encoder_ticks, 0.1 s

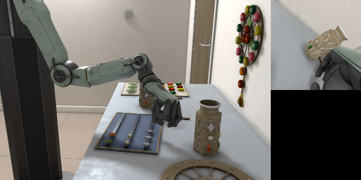R joints -44 18 88 -36 -72 26, 608 341 42, 23 -24 -94, 96 24 17, 6, tips 22 38 129, 24 75 131, 8 52 89, -14 48 79. Torso joints 644. Camera 1261 -188 431, -82 50 -29, 52 85 1
1548,2257,3047,1634,1230,2347,6,22,38,129,24,75,131,8,52,89,-14,48,79,644

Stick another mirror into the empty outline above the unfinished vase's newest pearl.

1571,2228,3105,1689,1195,2395,6,22,39,129,24,74,131,8,52,89,-14,48,79,644
